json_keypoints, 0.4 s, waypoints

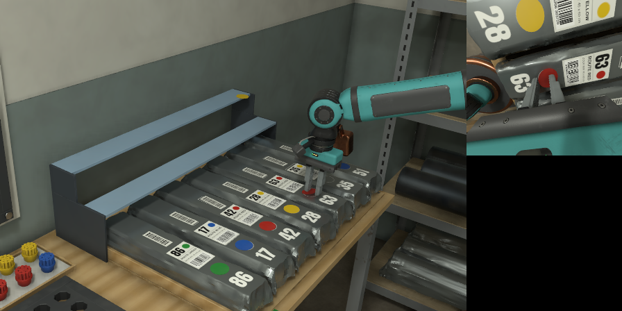R 655 17 87, 3 0 -100, 95 -30 3, 20. Camera 509 1312 782, 25 -87 -43, -95 -30 5
{"arm": {"points": [652.1, 17.7, 207.3, 636.2, 23.3, 86.7, 674.8, 11.1, 87.9]}}

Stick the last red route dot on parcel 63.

{"arm": {"points": [654.1, 16.9, 204.2, 630.1, 24.7, 84.2, 678.0, 9.6, 84.2]}}
